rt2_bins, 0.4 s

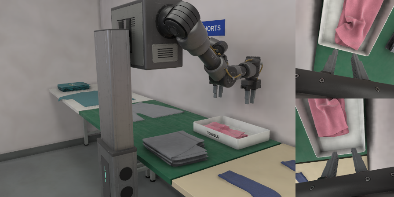R 633 -84 215, -5 0 -100, 99 10 -5, 33. L 604 135 214, -5 -1 -100, -99 -10 5, 33. Base. Camera -528 -1123 566, 45 87 -21, 88 -46 -3

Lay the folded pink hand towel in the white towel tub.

0 129 139 116 125 145 120 179 141 143 116 127 145 121 179 128 128 128
